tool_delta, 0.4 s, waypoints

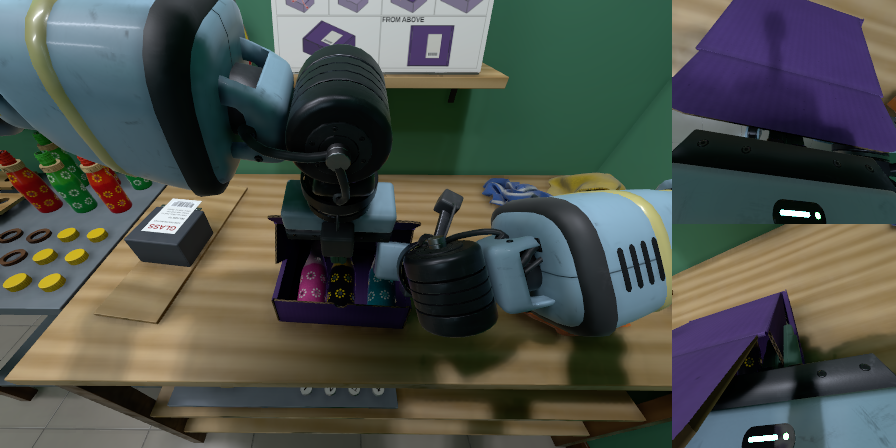R 115 341 296, 5 65 76, 99 5 -11, 3. L 4 272 233, 1 97 23, 100 0 -5, 0. Base. Head 0 43. Camera 1250, 0 68 73, 100 0 0

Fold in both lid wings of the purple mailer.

R495502507500494500523 L492501519500494501504 B500500500 E499500
